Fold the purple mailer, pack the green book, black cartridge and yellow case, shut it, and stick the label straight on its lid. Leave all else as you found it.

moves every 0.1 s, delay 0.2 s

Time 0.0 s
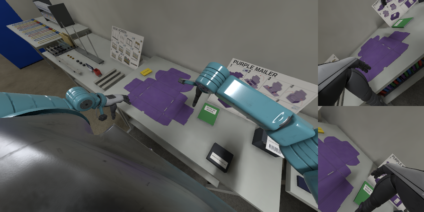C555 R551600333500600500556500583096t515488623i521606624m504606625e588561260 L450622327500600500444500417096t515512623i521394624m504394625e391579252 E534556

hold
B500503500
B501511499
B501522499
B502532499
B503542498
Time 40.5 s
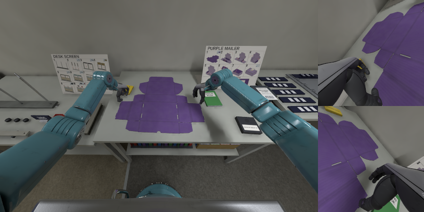C550 R565626369503599484478516596060t515510624i521584625m504584625e596573286 L443631375495599485470484406029t516483607i516422608m506456574e425581289 E500550

R500516500 L501515500
R500511500 L501511500
R500508500e500500500 L500508500
R500507500 L499507500
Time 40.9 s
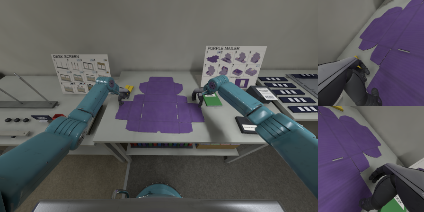C550 R565633369503599484478516596060t515510624i521584625m504584625e594575286 L443638375495599485470484406029t516483607i516422608m506456574e426582289 E500550

L500504500
R501504499i500501500 L500503500
Li499500500
Li499499501
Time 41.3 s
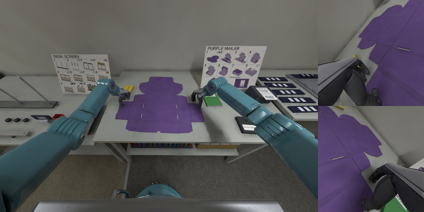C550 R565635369503599485478515596059t515510624i521583625m504584625e594575286 L443640375496599486470485406029t516483607i517423607m506456574e427582289 E500550

Ri500502500
R500503496 L499502495
R500501489 L499501487
R500500483 L499500480
R500500480 L499500477
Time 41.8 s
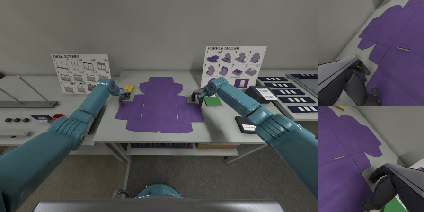C550 R565634368503599485478515596060t515510624i521585625m504584625e596575285 L443639374496599486470485406029t516483607i516423607m506456574e425584287 E500550

R499500481 L499501477
R499501481 L499501477
R500501481i500499500 L498501478
R500501481i500498500 L499501478
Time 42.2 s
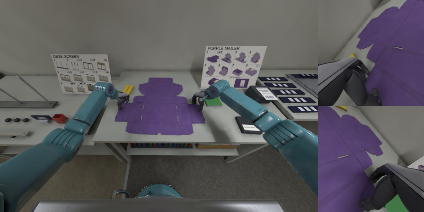C550 R564634361503599485478515596060t515510624i521586625m504584625e602577280 L443639365495599486470485406029t516483607i516422608m506456574e420591279 E500550

R500501482 L499501478
R499501481i500498501 L499501477
R499500481i500498501 L499501478
R499501481 L499501478
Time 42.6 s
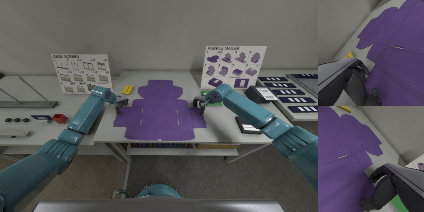C550 R564634353503599485478515596060t515509624i521585625m504584625e607578275 L442639356495599486470485406029t516483607i516422608m506456574e415595271 E500550

R500490487i500498500 L499489484
R500469497i500498500 L500469495
R500463504 L500463503
R500478504i500501499 L500478503
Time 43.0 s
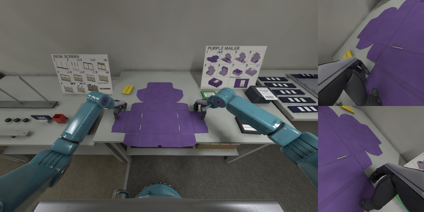C550 R564631347503599485478516596059t515509624i521584626m504584625e610576272 L442636349495599486470485406029t516483607i516422608m506456574e412596267 E500550

hold
hold
Ri500501500
hold
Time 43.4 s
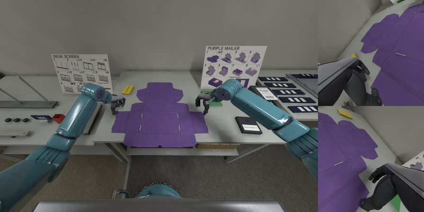C550 R564623348503599484478516596060t515509624i521584625m504584625e611575273 L442628350495599485470485406029t516483607i516422608m506456574e411595269 E500550

hold
hold
L501500499
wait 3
R490501498501493501500e500498501 L511498489504501498500
R480501496502486502500 L523497478507503497500
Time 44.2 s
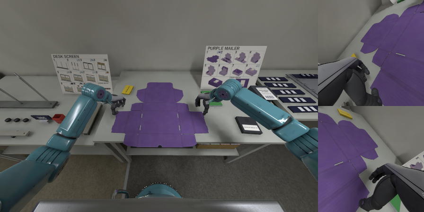C550 R564623348503599484478516596060t515509624i521585625m504584625e611575273 L442628349495599485470484406029t516483607i516422608m506456574e411595269 E500550

R475500494502482502500 L528497471509505496500
R475501494502482502500 L529498472509505495500e495512472
R476501495502482502500 L528498472509505495500e497511472
R476501496502482502500 L528498472508505495500e500511473
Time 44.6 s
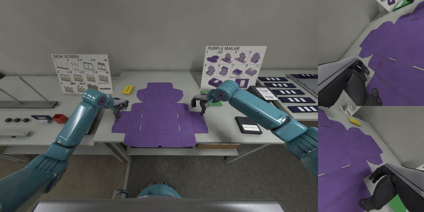C550 R556624346504599487460513591060t515509624i521585625m504584625e609575274 L451627341499600495465496406029t516483607i516422608m506456574e410600259 E500550

R475500496502482502500 L528497472508505496500
R475501495501482502500 L529498472509504496500
R475501495501482502500 L529498472509505495500
R476501495502482502500 L528498472509505495500
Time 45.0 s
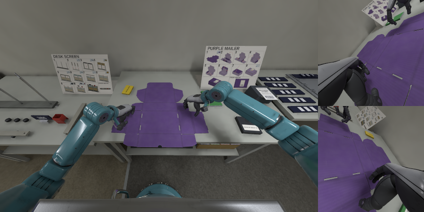C550 R546624345504600491438510578060t515509624i521585625m504584625e606576277 L463626330506600508459509409029t516483607i516422608m506456574e411605247 E500550

R476501495502482502500 L528497472509505495500
R476501495502482502500 L529498472508505495500
R475501495502482502500 L529498472508505496500
R476501495502482502500 L528498473509504496500
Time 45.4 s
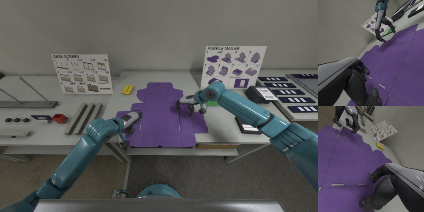C550 R536625343503600495419506559060t515509624i521585625m504584625e602577280 L475625319513597520454524415029t516483607i516422608m506456574e413608235 E500550

R476501495502482502500 L528498472509504495500
R476501495501483502500 L528498472509505495500
R476501495501483502500 L528498472509505496500
R477501495502483502500 L526498475508505496500
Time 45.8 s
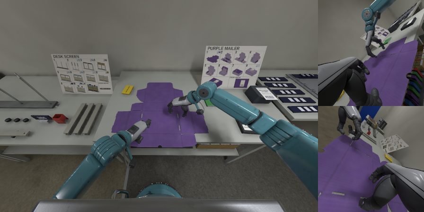C550 R526625341502600498407502536060t515509624i521585625m504584625e595578283 L487624308521593531451538421029t516483607i516422608m506456574e417609222 E500550

R485500497501489501500 L517499484505503497500
hold
R500500500500500500500 L501501499
hold
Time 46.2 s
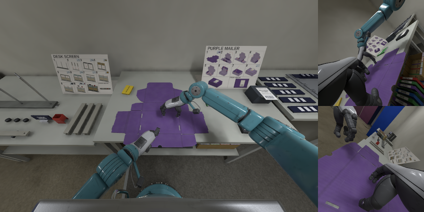C550 R518625339500600500402500518060t515509624i521585625m504584625e590578286 L496623299527588539449547428029t516483607i516422608m506456574e420609215 E500550

hold
hold
R500513501 L500515501
R501524501 L500527501
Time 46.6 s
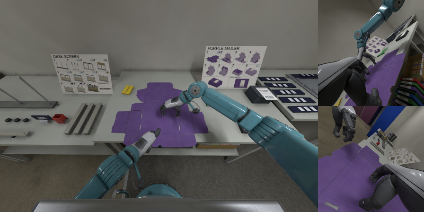C550 R518625339500600500402500518060t515509624i521585625m504584625e591578286 L496623299527588538449547428029t516483607i516422608m506456574e420609214 E500550

R500524500 L500526501
R500516500 L500516500
R500512500 L500511500
R500511500 L500510500
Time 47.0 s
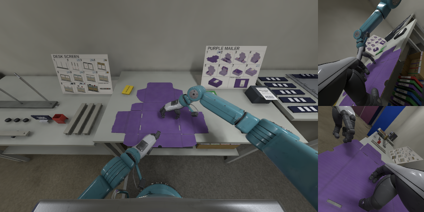C550 R518633339500600500402500518060t515509624i521585625m504584625e589581285 L496632300527588538449547428029t516483607i516422608m506456574e420609213 E500550

R500507500
hold
hold
Rt500501501m499502501
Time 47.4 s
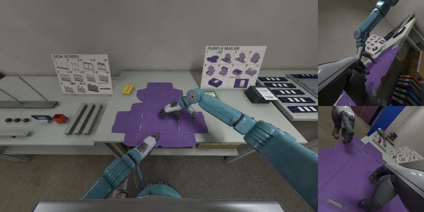C550 R518635340500600500402500518060t515509624i521584625m504583625e588582285 L496635300527588538449547428029t516483607i516422608m506456574e420609213 E500550

R501508500
R501511500
R502514499
R502515499m500503501 L500501501
R503516499
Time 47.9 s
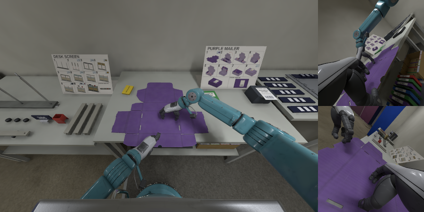C550 R518635340500600500402500518061t516508625i521584625m504583625e588582285 L496635300527588538449547428029t516483607i516422608m506456574e420609213 E500550

Rt499503500m500504501
R503517499
Rt499504500m499505501
hold
Rt498505500m499506501
hold
Ri499500501 L500506503501500500500
Rt498505500m499506502 L500516505502500499500
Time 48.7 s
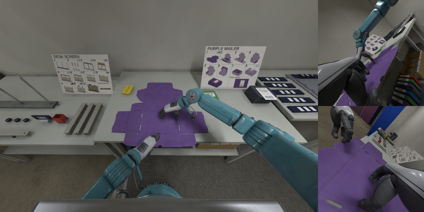C550 R518635341500600500402500518061t516508624i521584625m504583625e588582285 L496635300527588538449547428029t516483607i516422608m506456574e420609213 E500550

Rt498506500m499506502 L500518511502500498500
L500510519500499499500
L500497523496497502500
Rt497506500 L500488519491494506500
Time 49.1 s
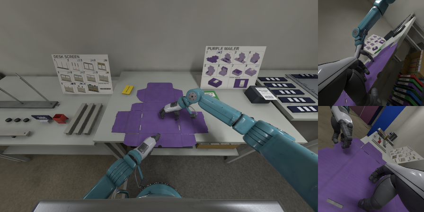C550 R518635341499600500402499518061t516508624i521584626m504584625e588582285 L496640304528587541450549429029t516483607i516422608m506456574e421609215 E500550

L499484513487491508500e522508519
Rt497507500m500506501 L499485510486489508500e523507522
L498486511486488507500e521506528
L498485513487487507500t499498499e521504532
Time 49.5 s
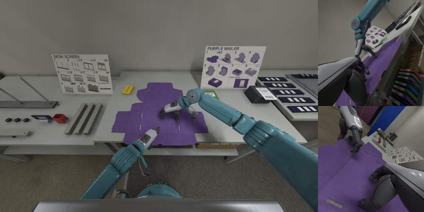C550 R518635341499600500402499518061t516508624i521585626m504584625e588582285 L496636309516595529455533417031t517485607i516422608m506456574e428612223 E500550

Ri500499499 L498486514487487506500e520502535
Rt497507500 L498488514488487504500e517500537
Rm500505501 L498490515490487503500e514498535
Rt496507500 L497489518493486502500t499497498e512496532
